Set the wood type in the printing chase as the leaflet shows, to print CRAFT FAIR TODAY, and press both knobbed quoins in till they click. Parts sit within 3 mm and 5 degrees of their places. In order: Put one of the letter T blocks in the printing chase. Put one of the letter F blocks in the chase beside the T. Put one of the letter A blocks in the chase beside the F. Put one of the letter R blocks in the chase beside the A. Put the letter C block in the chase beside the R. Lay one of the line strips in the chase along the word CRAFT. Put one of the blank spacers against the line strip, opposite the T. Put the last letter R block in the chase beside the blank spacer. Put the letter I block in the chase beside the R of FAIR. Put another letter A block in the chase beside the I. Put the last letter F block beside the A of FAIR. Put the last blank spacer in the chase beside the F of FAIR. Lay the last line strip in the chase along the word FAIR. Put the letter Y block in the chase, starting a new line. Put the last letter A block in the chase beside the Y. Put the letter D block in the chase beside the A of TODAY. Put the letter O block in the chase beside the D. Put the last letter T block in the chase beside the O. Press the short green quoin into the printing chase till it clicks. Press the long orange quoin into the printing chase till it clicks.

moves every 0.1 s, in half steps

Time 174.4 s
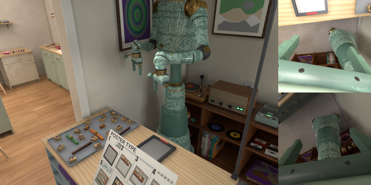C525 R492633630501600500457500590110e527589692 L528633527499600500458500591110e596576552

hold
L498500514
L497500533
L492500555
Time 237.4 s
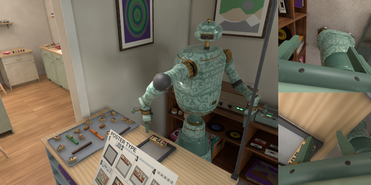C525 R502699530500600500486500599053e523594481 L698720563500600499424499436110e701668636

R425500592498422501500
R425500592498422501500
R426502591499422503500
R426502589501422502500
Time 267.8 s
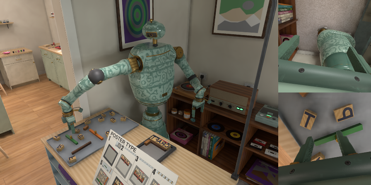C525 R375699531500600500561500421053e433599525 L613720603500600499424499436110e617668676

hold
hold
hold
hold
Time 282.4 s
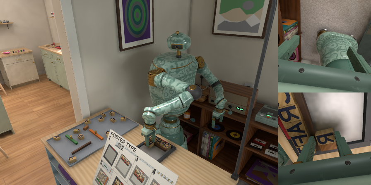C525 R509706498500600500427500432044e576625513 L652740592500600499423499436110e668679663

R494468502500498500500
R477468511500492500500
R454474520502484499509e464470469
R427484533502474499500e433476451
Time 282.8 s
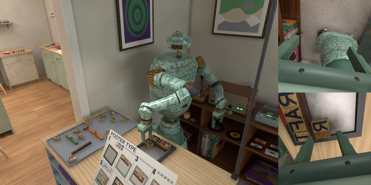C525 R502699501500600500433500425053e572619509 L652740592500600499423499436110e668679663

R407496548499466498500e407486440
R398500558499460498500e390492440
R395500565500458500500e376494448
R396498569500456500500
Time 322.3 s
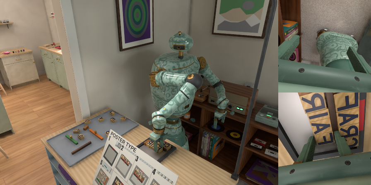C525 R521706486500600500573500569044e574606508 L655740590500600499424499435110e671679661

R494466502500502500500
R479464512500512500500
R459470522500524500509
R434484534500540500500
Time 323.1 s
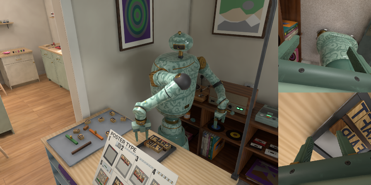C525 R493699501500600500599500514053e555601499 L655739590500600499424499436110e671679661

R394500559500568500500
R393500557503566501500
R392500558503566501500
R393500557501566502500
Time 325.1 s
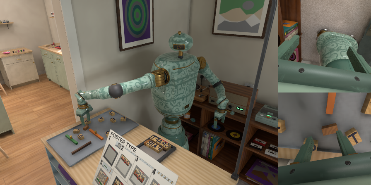C525 R394699556500600500457500410053e459626529 L655740590500600499424499435110e671679661

hold
hold
hold
R500500500
R499500498
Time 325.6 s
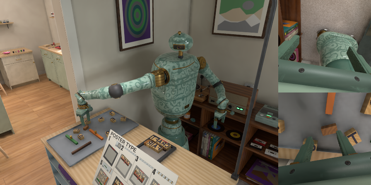C525 R394699555500600500457500409053e459626529 L655739590500600499424499435110e671679661

R497504486500496500500
R497508475500492500500
R499514481
R500522494
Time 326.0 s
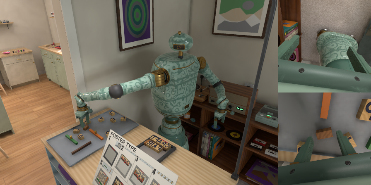C525 R393702552500600500461500408053e459626528 L655740590500600499424499435110e671679661

R498526501
R498526501
R500518500
hold
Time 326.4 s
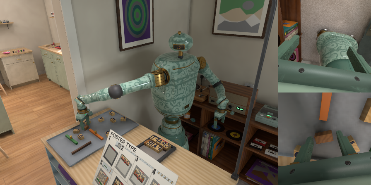C525 R393707552500600500461500408053e458627530 L655739590500600499424499435110e671679661

hold
R500500500
R500500500500500500477
hold
hold
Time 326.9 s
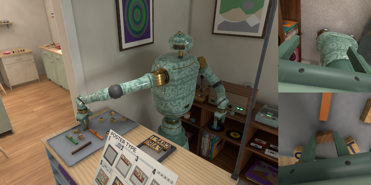C525 R393707552500600500461500408039e458627530 L655739590500600499424499435110e671679661

hold
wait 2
R500476500
R504454499
R522448491500502500500
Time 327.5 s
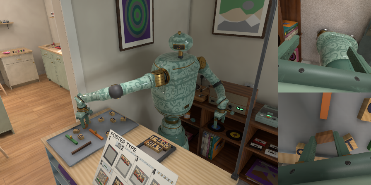C525 R394702552500600500461500408039e460626528 L655739590500600499424499435110e671679661

R544454481502504499500
R570472464501506497500
R591490452501508497500
R605498446501508497500
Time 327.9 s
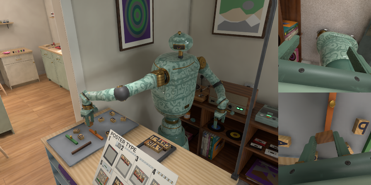C525 R407695544499600500457499410039e472623513 L655739590500600499424499435110e671679661

R613500443501508497500
R613500443501510497500
R613500443500510496500
R614500440500510496500
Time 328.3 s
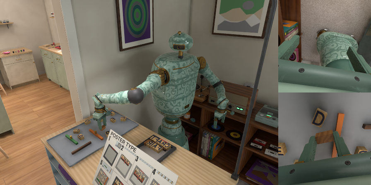C525 R432695531499600500450500413039e494620498 L655739590500600499424499435110e671679661

R614500440499510498500
R615500442501510497500
R615500442501510497500
R612500441499510498500
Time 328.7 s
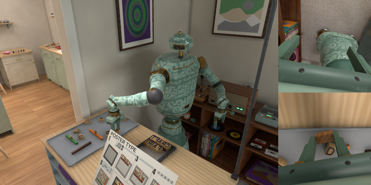C525 R456695518499600500444499417039e521618491 L655740590500600499424499435110e671679661

R613500443499510498500
R613500443502510499500
R613500443502510499500
R612500441499510498500
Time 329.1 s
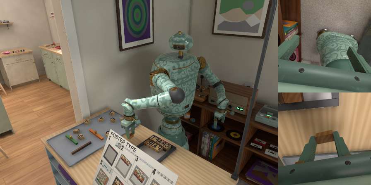C525 R481695505499600500438499422039e550619494 L655740590500600499424499435110e671679661

R610500442499510498500
R612500441500510500500
R612500441500510500500
R608506442499510498500
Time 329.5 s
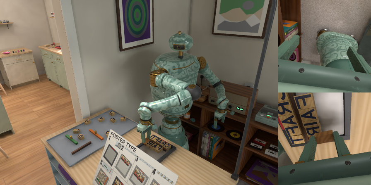C525 R506695492499600500432499427039e575622507 L655740590500600499424499435110e671679661

R601514445499508498500e561514556
R581516455499506498500
R559512468500506500500
R534506482
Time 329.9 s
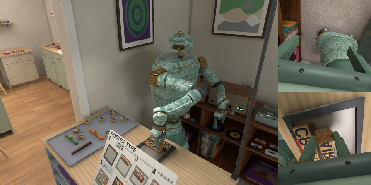C525 R524698482499600500428500431039e585625517 L655740590500600499424499436110e671679661

R514502492
R503502497499500498500
hold
hold
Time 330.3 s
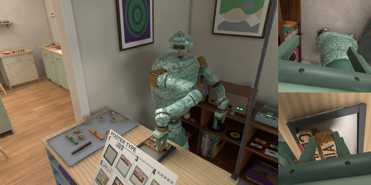C525 R526699481500600500427500431039e586626518 L655740590500600499424499435110e671679661

hold
R501500497500502500500
R504504494
R502512495500502500500
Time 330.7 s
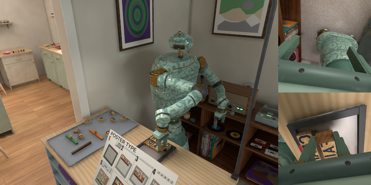C525 R526700480500600500427500432039e586626518 L655740590500600499424499435110e671679661

R502518499
R501524502
R501526502
R499520503
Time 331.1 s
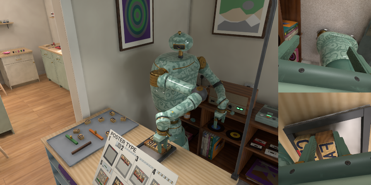C525 R527705480500600500426500432039e586631518 L655740590500600499424499435110e671679661

R498510505
R500504504
R501502502500500500510
R500502500500500500505
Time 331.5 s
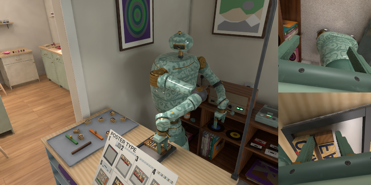C525 R526706480500600500426500432048e586632518 L655739590500600499424499436110e671679661

hold
hold
hold
hold
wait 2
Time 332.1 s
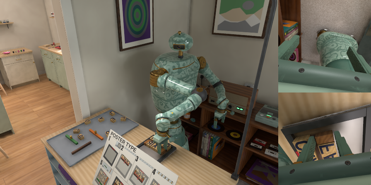C525 R526706481500600500426500432044e586632518 L655740590500600499424499435110e671679661

R498480501
R498464501
R500464500
R500472500
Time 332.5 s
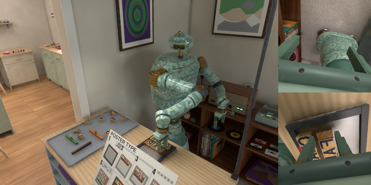C525 R526701481500600500426500432044e586628518 L655740590500600499424499435110e671679661

R498484501
R500494500
hold
R500500500500500500486
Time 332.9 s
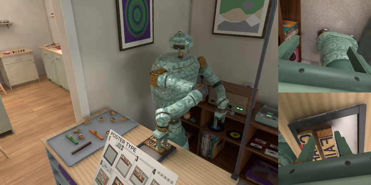C525 R526698481500600500426500432044e586627518 L655740590500600499424499435110e671679661

Re499492498
hold
hold
hold
hold
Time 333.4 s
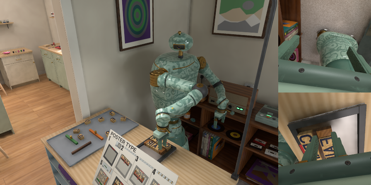C525 R526699481500600500426500432030e586626518 L655740590500600499424499435110e671679661

Re499484496
Re492454490
R500498500e483432485
R500496500e479426485
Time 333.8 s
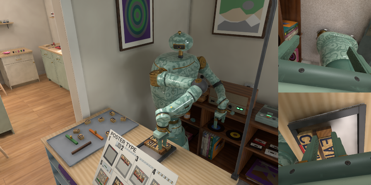C525 R526699481500600500426500433030e584617516 L655740590500600499424499435110e671679661

R500498500500498500500e472428483
Re471436486
Re479462491
R500498500
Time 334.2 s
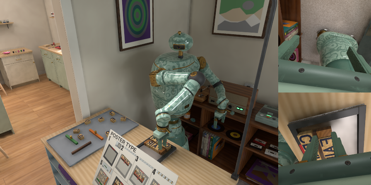C525 R526699481500600500427500432030e579604513 L655740590500600499424499435110e671679661

hold
hold
hold
R472498507500490500500
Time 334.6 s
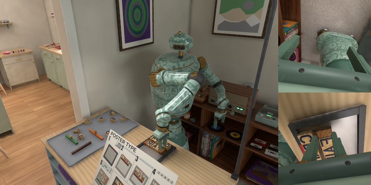C525 R526699481500600500427500431030e579604513 L655740590500600499424499435110e671679661

R443498509498480501500
R415500512499470498500
R393500516500462500500e410480445
R384500517500458500500
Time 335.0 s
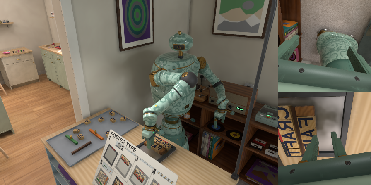C525 R506699484500600500446500416030e565601504 L655739590500600499424499436110e671679661

R383498518500458500500
R384498517498458501500
R383498518498458501500
R384498517500458500500
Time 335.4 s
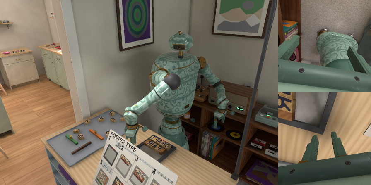C525 R480698488501600500476500403030e540599495 L655740590500600499424499435110e671679661

R384500517500458500500
R384500517499458503500e386500500
R383498518499458503500
R383498518498458501500
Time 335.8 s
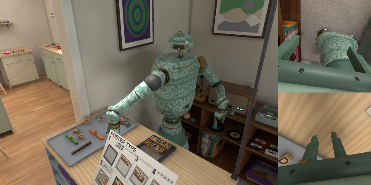C525 R454698493501600500508500400030e515600494 L655739590500600499424499435110e671679661

R384498516498458501500
R384498516499458503500
R382498516499460503500
R382498516498460501500
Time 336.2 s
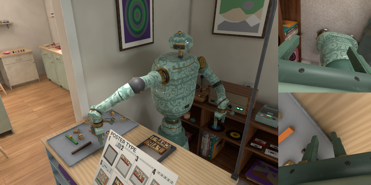C525 R428698497501600501539500408030e493605500 L655740590500600499424499435110e671679661

R382498516496458501500
R386500515497460503500
R392500515499462503500
R412500511499470503500
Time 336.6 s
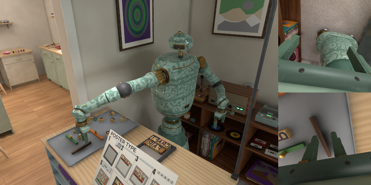C525 R404699501501600501565500424030e473617512 L655739590500600499424499436110e671679661

R438500507496478501500
R465498503496488501500
R485498500499494503500
hold
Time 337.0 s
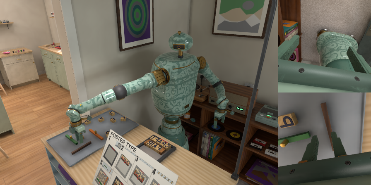C525 R398699502500600500572500430030e465624520 L655739590500600499424499435110e671679661

hold
R499498498
hold
hold
R509502490
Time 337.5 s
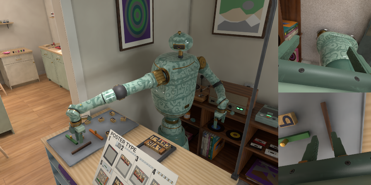C525 R398699501500600500571500430030e465624520 L655739590500600499424499436110e671679661

R514510482500498500500
R509524486
R502538495
R500540500
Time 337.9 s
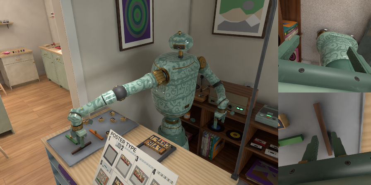C525 R400706499500600500572500431030e465626520 L655739590500600499424499436110e671679661

R500532500
R500518500
hold
hold
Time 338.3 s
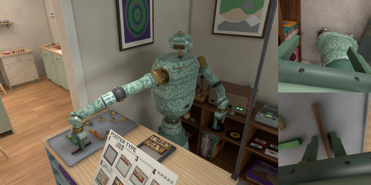C525 R400709499500600500572500431030e464629522 L655739590500600499424499435110e671679661

R500500500498500501470
R500500500
hold
hold
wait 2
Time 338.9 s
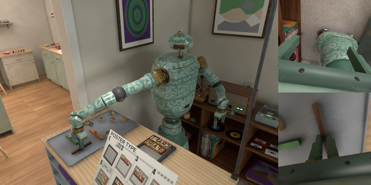C525 R400709499499600500572500431011e464628522 L655739590500600499424499435110e671679661

R500476500
R504454500
R525448499501508497500
R552452495501520497500
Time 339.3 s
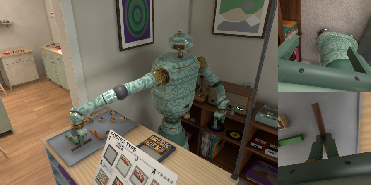C525 R402702499500600499570500429011e468622517 L655739590500600499424499435110e671679661

R579470488502534499500
R604490487502544499500
R623500484501550497500
R629500484501552497500
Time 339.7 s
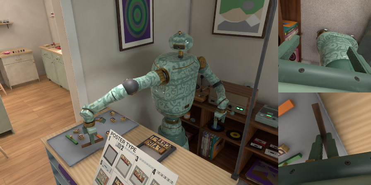C525 R422698495499600499545499411011e486607503 L655740590500600499424499435110e671679661

R632500485503554497500
R633500484503554497500
R633502484501554497500
R631502483501554497500
